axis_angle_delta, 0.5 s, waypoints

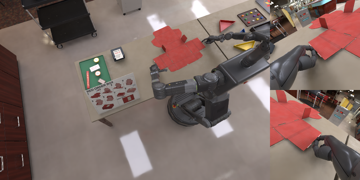R 441 -321 4, 0 30 -95, 95 30 9, 0, tips 33 78 95, 25 107 122, 5 40 64, -10 37 58, -22 38 55. L 428 324 4, 1 -30 -95, -96 26 -9, 0, tips 32 -78 94, 25 -108 122, 6 -40 64, -10 -38 59, -22 -38 54. Base. Camera -109 812 1309, 32 -14 -94, -46 -89 -3

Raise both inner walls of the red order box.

right position: -0.4 2.5 3.5; rotation: 0.93 0.13 -0.36 5.7; thumb: 0.0 0.0 0.0; index: 0.9 0.4 -0.2; middle: 0.0 0.0 0.0; ring: 0.0 0.0 0.0; little: 0.1 -0.1 -0.1
left position: 0.0 -2.2 3.5; rotation: -0.96 0.12 0.24 5.4; index: 0.9 -0.4 -0.2; middle: 0.0 0.0 0.0; ring: 0.0 0.0 0.0; little: 0.0 0.1 0.1
base: 0.0 -0.1 0.0
